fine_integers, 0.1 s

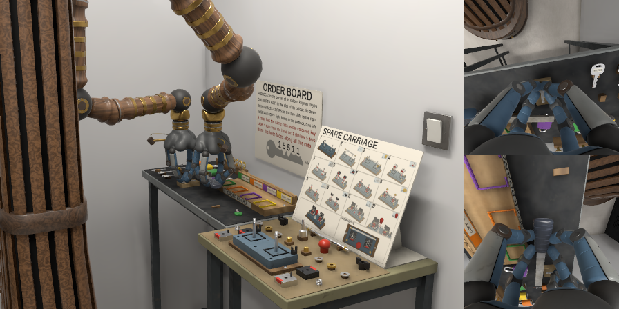R 501 202 54, 1 5 -100, -62 78 3, 36, tips 0 -30 175, 26 8 175, 4 26 177, -25 -6 176. L 453 357 35, 1 0 -100, -57 82 -1, 10, tips 0 9 179, 11 -3 179, -1 -20 180, -21 1 180. Base. Camera -354 -1538 598, 46 86 -23, 88 -47 0
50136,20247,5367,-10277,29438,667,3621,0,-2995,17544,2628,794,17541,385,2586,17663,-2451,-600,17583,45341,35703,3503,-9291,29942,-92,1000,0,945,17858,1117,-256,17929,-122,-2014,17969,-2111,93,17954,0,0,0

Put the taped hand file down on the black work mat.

50179,20234,5362,-10264,29423,705,2121,100,-1262,16616,750,-1564,16461,-1410,178,16074,-450,1499,16373,45567,35733,3555,-9293,29966,-66,0,0,-390,17051,-1039,-27,16544,-14,219,16649,14,-33,16729,-2,-9,2
